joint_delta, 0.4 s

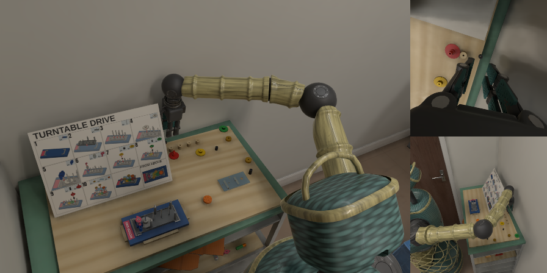R joints 110 18 72 82 -75 -78 -32, 844 52 104, 11 1 -99, 99 5 11, 30. Torso joints 483. Camera -80 359 1059, 63 -32 -71, -37 -92 8

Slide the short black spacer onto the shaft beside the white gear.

R478498485509475532513500
